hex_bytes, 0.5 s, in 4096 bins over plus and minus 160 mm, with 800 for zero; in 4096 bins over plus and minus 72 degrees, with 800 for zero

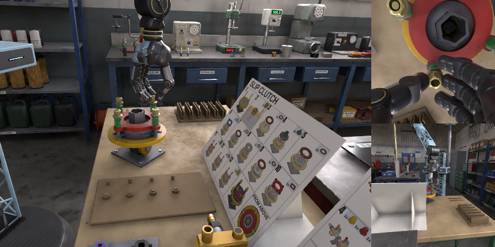R -96 277 833, 0 100 0, -95 0 30, 15, tips 0 -17 175, 30 14 177, 0 21 179, -30 14 177. Base. Camera 1308, 2 41 91, 100 -4 0

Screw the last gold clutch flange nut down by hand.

8198028017F680CDD3FFF8008197F48007F17FB8007D87F18007EC7FA800800800
